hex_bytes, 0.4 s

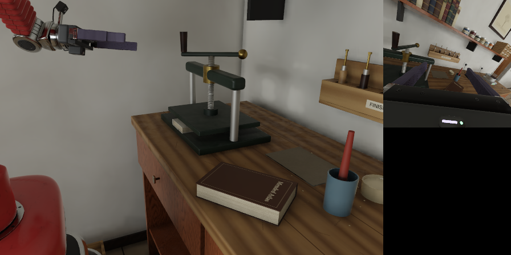R -180 75 871, 99 8 -6, -3 -25 -97, 128. Camera 429, 0 35 94, 100 1 0

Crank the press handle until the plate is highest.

86A4E7989AA9716892473
